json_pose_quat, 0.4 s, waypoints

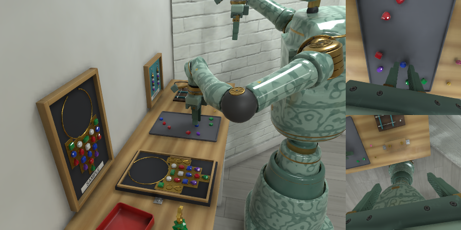R 334 -100 301, 0 0 -100, 0 -100 0, 110. L 448 201 32, -1 0 -100, -18 -98 0, 22. Base. Camera 301 1080 558, 23 -84 -49, -97 -25 -4
{"right": {"position": [0.334, -0.100, 0.301], "rotation": [0.000, 1.000, 0.001, -0.001], "gripper": 0.110}, "left": {"position": [0.448, 0.201, 0.032], "rotation": [0.001, 0.996, -0.093, -0.003], "gripper": 0.022}, "base": [0.000, 0.000, 0.000]}

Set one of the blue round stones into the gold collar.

{"right": {"position": [0.334, -0.100, 0.300]}, "left": {"position": [0.448, 0.201, 0.019], "rotation": [0.001, 0.995, -0.102, -0.003]}}
